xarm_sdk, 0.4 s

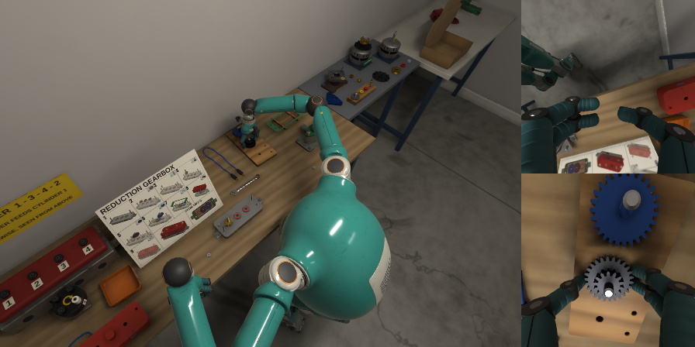R 561 -370 35, 1 1 -100, -12 -99 -1, 64, tips 0 -40 146, 12 41 146, -12 41 146. L 297 397 198, -1 0 -100, 62 78 -1, 22, tips 0 20 129, 12 -19 130, -12 -19 130. Base. Camera 10 514 1195, 28 -52 -81, -87 -50 2
right.set_servo_cartesian([560.8, -369.6, 34.9, -179.3, -0.6, -6.9])
right.set_gripper_position(431)
right.move_thumb(0.0, -40.5, 145.5)
right.move_index(11.5, 40.5, 146.5)
right.move_middle(-11.5, 40.5, 146.3)
left.set_servo_cartesian([297.0, 397.3, 198.5, -179.6, -0.2, 141.4])
left.set_gripper_position(148)
left.move_thumb(0.0, 20.4, 129.4)
left.move_index(11.5, -18.7, 130.4)
left.move_middle(-11.5, -18.6, 130.5)
base.move(0.0, 0.0, 0.0)

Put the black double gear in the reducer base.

right.set_servo_cartesian([560.8, -369.3, 33.9, -179.1, -0.5, -6.9])
right.set_gripper_position(309)
right.move_thumb(0.0, -10.5, 137.5)
right.move_index(11.5, 15.9, 142.4)
right.move_middle(-11.5, 16.7, 142.1)
left.set_servo_cartesian([297.4, 397.3, 198.3, -179.7, -0.2, 141.3])
left.set_gripper_position(150)
left.move_thumb(0.0, 19.6, 129.0)
left.move_index(11.5, -18.7, 130.5)
left.move_middle(-11.5, -18.1, 130.3)
